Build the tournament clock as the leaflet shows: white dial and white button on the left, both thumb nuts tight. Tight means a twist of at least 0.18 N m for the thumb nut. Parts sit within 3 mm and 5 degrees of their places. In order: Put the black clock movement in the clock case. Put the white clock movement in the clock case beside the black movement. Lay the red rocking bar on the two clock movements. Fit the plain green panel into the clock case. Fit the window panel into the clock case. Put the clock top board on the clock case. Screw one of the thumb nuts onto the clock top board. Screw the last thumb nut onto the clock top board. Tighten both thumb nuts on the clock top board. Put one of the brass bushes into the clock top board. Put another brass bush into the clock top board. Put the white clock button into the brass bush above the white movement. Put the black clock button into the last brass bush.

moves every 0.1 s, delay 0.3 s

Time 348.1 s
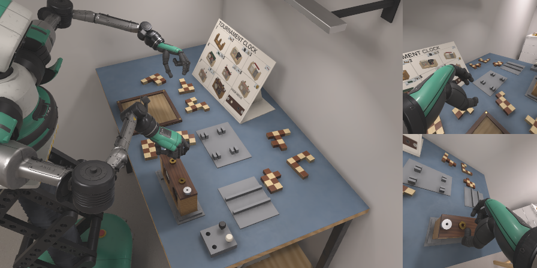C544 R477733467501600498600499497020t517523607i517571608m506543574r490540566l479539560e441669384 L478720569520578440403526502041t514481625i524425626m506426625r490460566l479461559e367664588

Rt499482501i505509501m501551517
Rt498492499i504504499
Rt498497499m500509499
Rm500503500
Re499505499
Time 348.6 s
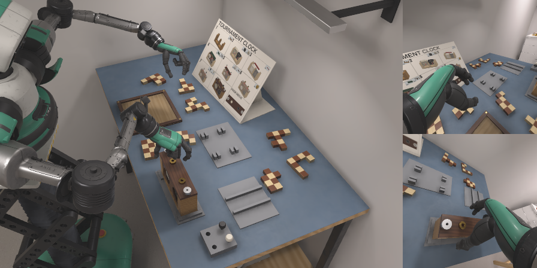C544 R477733467501600498600499497095t517490624i522604625m506597626r490540566l479539560e441669384 L478720569520578440403526502041t514481625i524425626m506426625r490460566l479461559e367664588

Re496520497
R499500499e493533496
R499501499e491538498
Re489538500
R500501500500500500500e487537503
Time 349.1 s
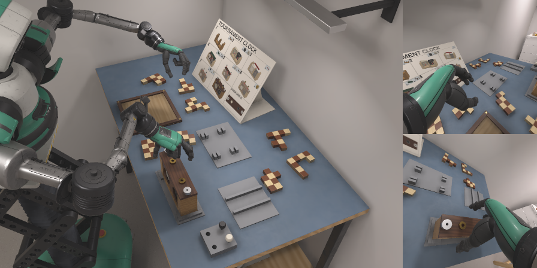C544 R477732467501600499600499497096t515488623i524604625m506607625r490540566l479539560e440673384 L478720569520578440403526502041t514481625i524425626m506426625r490460566l479461559e368664588

Re486536505
Re485535507
Re484534509
Re482533511
R499501500e486524510
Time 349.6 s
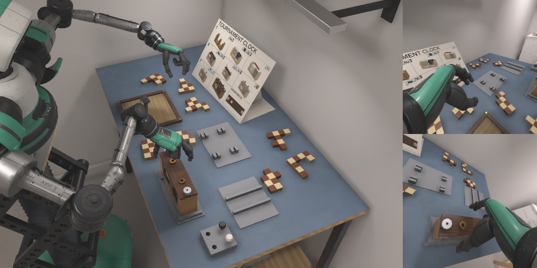C544 R477733467500600499600499497096t515488623i524604625m506607625r490540566l479539560e434692384 L478720569520578440403526502041t514481625i524425626m506426625r490460566l479461559e368664588

Re493511505
R500500499499500500500
hold
hold
hold
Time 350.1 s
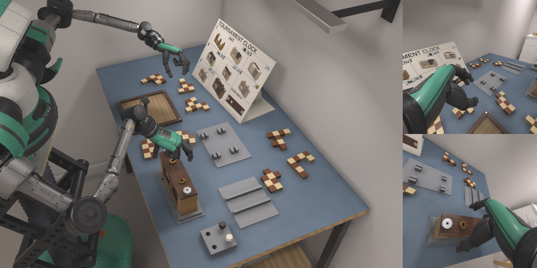C544 R477733467501600499600499496096t515488623i524604625m506607625r490540566l479539560e427706388 L478720569520578440403526502041t514481625i524425626m506426625r490460566l479461559e367664588

hold
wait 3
R505497491503500500500t500510502i500495501m500495500
R511494480506501499500t500516502i500490501m500490500
R518491469509501499500t500516501i500490500m500489500
R522488462511501499500t500512500i500494499m500488500
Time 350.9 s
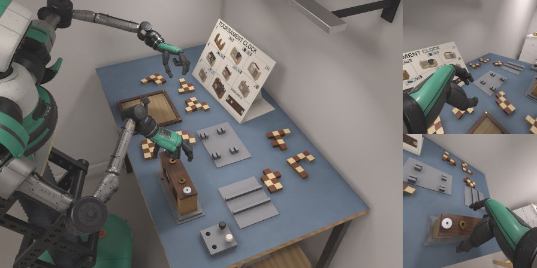C544 R477733467500600499600500497096t515488623i524604625m506607625r490540566l479539560e427706389 L478720569520578440403526502041t514481625i524425626m506426625r490460566l479461559e368664588

R524487458512502499500t500511500i500493499m500488500
R524487457512502499500t500513500i500490500m500488500
R525487457512502499500t500507500i500489500m500488500
R525489457512502499500t500504500i500489500m500488500e483489469
R525496457513502498500t500502500i500490500m500495500
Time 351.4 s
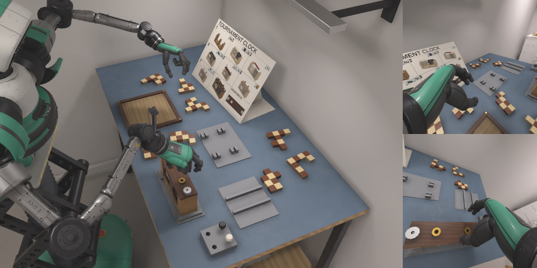C544 R488727449502598517600499494063t515510625i523589626m506588625r490540566l479539560e421705373 L478720569520578440403526502041t514481625i524425626m506426625r490460566l479461559e368664588

R525505458513501498500i500495500m500495500
R523516460512501499500t500503500i500497500
R522523462511502499500t499500500m500499500
R521527463510502499500t500504499i500496499m500498499r500500499l500500499
R521528464510502498500t500502500i500499500m500499500r500501500l500500499
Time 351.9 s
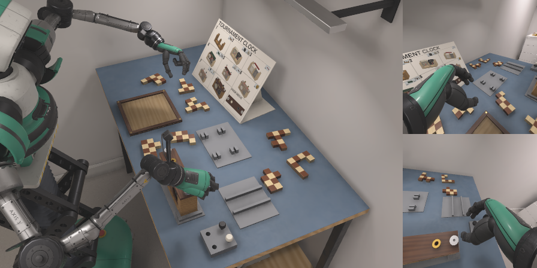C544 R502726428505592539600499491043t515517625i524574626m506575626r490540566l479539560e411700358 L478720569520578440403526502041t514481625i524425626m506426625r490460566l479461559e368664588

R521529464510502498500t500503500i500499500m500498500
R521529464510502499500t500501500i500501500m501500500r500500501l500500501
R520528466510502499500i500501500
R518526468509502499500m500501500
R514521475507501499500t500499500
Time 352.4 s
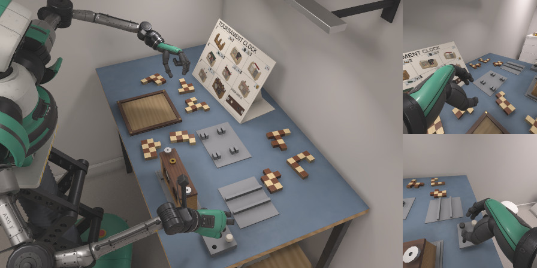C544 R514740409507583556599499488037t515521624i524572625m506573625r490540566l479539559e406702354 L478720569520578440403526502041t514481625i524425626m506426625r490460566l479461559e368664588

R509513484505501499500
R504506492
hold
R500500500
hold
